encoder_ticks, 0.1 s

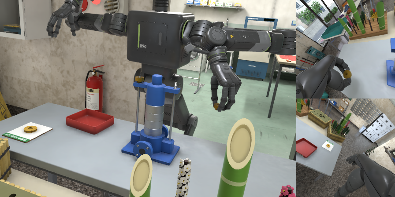R joints 116 96 -72 140 -86 91 -136, 290 -338 323, 0 0 -100, 100 0 0, 96, tips 15 -12 123, 21 106 124, 4 106 125, -13 107 122, -28 104 102. L joints 133 88 -130 134 54 -94 97, 355 423 180, 0 0 -100, -60 -80 0, 18, tips 15 -30 124, 25 -65 125, 6 -62 124, -10 -43 56, -22 -42 51. Torso joints 276. Base. Camera 1181 616 455, -83 -46 -31, -50 86 7
3365,3145,1227,3644,1068,3084,503,96,15,-12,123,21,106,124,4,106,125,-13,107,122,-28,104,102,3557,3047,568,3571,2665,978,3157,18,15,-30,124,25,-65,125,6,-62,124,-10,-43,56,-22,-42,51,276,0,0,2048

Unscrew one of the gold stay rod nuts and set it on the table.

3366,3144,1227,3644,1067,3085,503,96,15,-12,123,21,106,124,4,106,125,-13,107,122,-28,104,102,3468,3083,517,3565,2543,1121,3112,3,19,-50,118,22,-50,122,6,-57,122,-11,-42,56,-22,-42,51,276,0,0,2048
